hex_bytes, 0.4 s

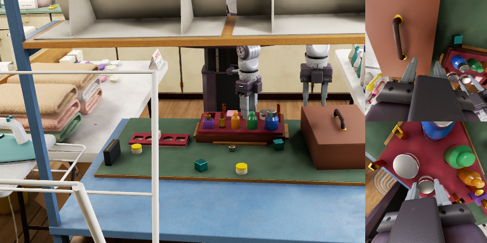R 198 672 1586, 0 100 0, -64 0 -77, 41. L 392 592 1444, 0 100 0, -99 0 17, 45. Base. Camera 750, -2 40 91, 100 6 0

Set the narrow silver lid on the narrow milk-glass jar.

7F480480080080080067680080080080080080085D800800800
